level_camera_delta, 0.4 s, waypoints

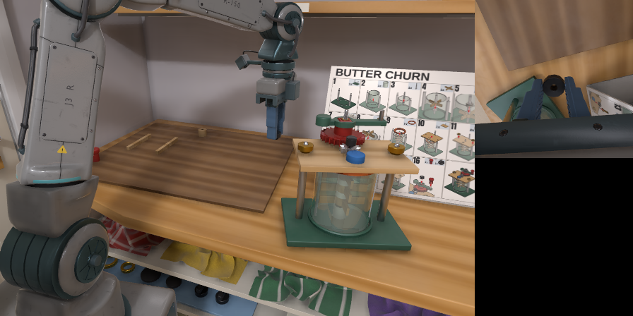R 84 241 671, 1 100 0, 49 0 87, 27. Base. Camera 390, 0 42 91, 100 0 0

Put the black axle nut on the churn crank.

R580402443499511500474 B500500500
